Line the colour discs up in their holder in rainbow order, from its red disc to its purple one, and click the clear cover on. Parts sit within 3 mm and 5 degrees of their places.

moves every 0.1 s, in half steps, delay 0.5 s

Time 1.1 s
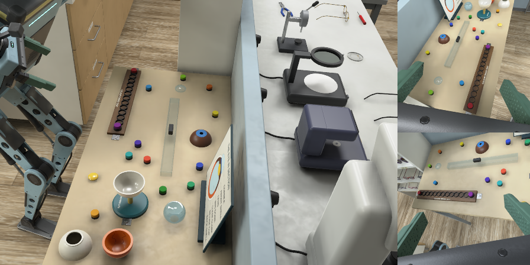C542 R419657471566565538530524408110e335680430 L454647582528558423405527486110e450673674

hold
B499502506
B498508520
B496515537
B495521551
B494524558
B493523557
B494519548
B496513534
B498506516
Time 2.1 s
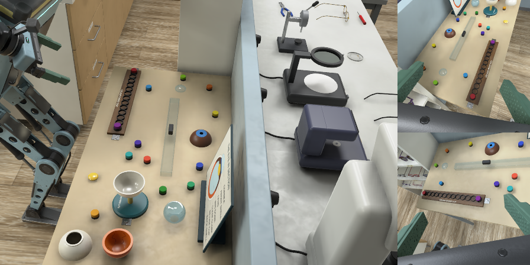C542 R427657481562565544537524410110e344680433 L454647595534558426406527479110e445673683

hold
hold
hold
hold
hold
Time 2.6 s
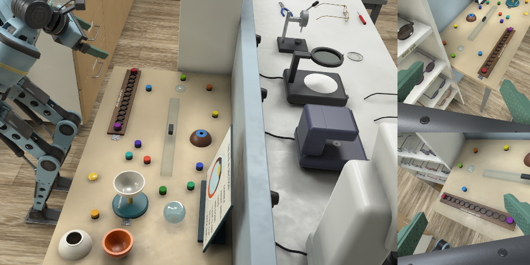C542 R441657509554565554553524418110e371679447 L448647626546558433411527462110e422674712

hold
hold
hold
R502500501
R504502501
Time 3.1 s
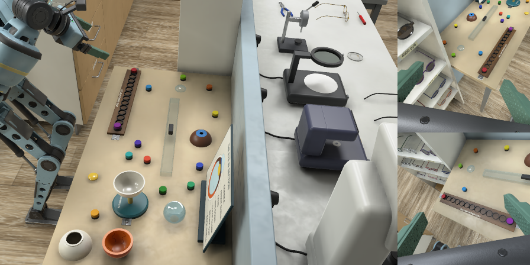C542 R442657508554565554552524418110e371680447 L448647625546558433411527463110e421673712

R507504500500502500500
R510504500501502503500e503496499
R513506499501502503500e509500501
R517508500501504503500e507500500
R519512501501504503500e504496501
R522512500499504502500e509496501
R524514500499506502500e509494501
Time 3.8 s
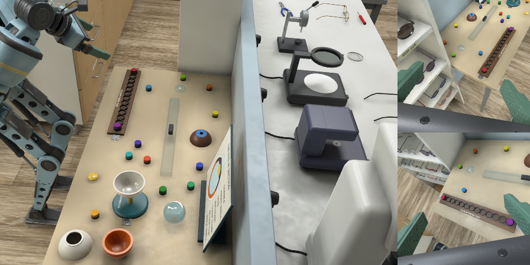C542 R443658508554565553552524418110e371679447 L448647625546558433411527463110e421673713

R527516499499506504500e506492499
R528518498499506504500e507492500
R529520496499508504500e509494501
R531522494499508504500
R533524494498508503500e507490500
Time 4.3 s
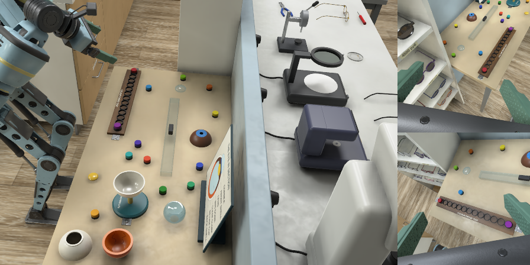C542 R448661508554567551548525416110e373678447 L448647625546558433411527463110e421673713

R535530492497510505500e507488500
R533530491497510505500e507490500
R532532488497510505500e503486499
R533536484495512504500e504488501
R533536481495512504500e503490499
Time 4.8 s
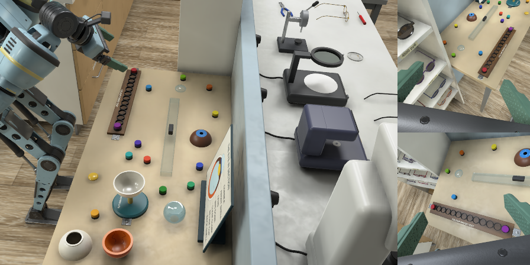C542 R456666507555569547541527413110e375676448 L448647625546558433411527463110e421673713

R529538479495512504500e504492501
R529540476495512504500e498490499
R527542475494512505500e503488499
R525542471492512504500e498488499
R522542469492512504500e497494498
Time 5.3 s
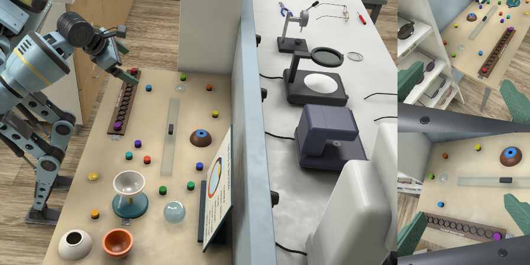C542 R465676503556574538531525408110e377673448 L448647625546558433411527463110e421673713

R518544467492514504500e498492499
R517544465493512503500e498492499
R515542464492512502500e497490498
R512542465491512503500e497492498
R511542464492510504500e497494498
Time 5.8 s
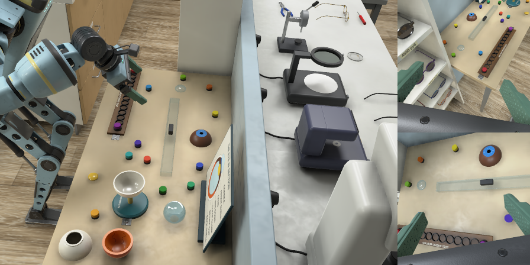C542 R473687496556578527519520404110e378671448 L448647625546558433411527463110e421673713

R506542463493510503500e496496499
R503538463492510502500e494500498
R502536465493508503500e497498498
R501534467493508503500e495496497
R500532468493508503500e497496498
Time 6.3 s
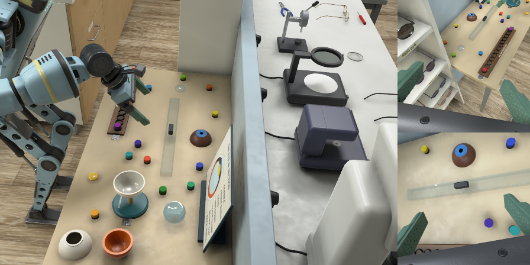C542 R477699486556582515507513401110e377668447 L448647625546558433411527463110e421673713

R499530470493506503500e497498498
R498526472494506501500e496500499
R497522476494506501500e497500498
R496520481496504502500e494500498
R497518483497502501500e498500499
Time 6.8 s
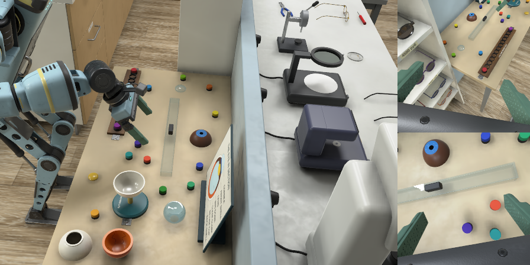C542 R478710476555584504498506400110e376668447 L448647625546558433411527463110e421673713

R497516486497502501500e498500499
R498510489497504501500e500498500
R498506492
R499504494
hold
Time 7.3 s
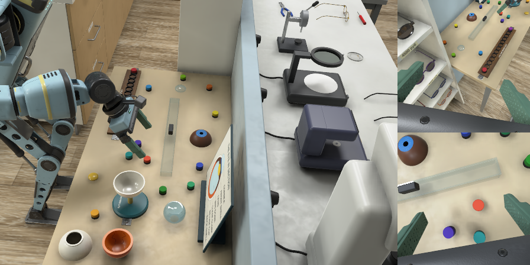C542 R477716469553585498494502400110e375667447 L448647625546558433411527463110e421673713

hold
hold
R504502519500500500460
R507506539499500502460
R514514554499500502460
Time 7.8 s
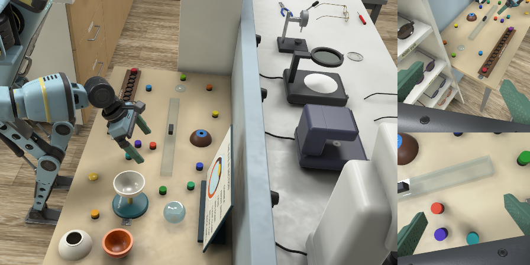C542 R476719467553585496492500400110e374667447 L448647625546558433411527463110e421673713

R517522556500500500460
R517528541500500500463
R515528520
R513526506e517500504
R510522500e512496504
